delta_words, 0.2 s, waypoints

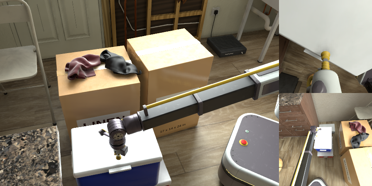R -80 1003 681, 1 100 0, 43 0 90, 40. Camera 1496, 1 67 74, 100 -1 0

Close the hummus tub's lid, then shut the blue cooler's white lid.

R right 10 up 50 tipnear 1
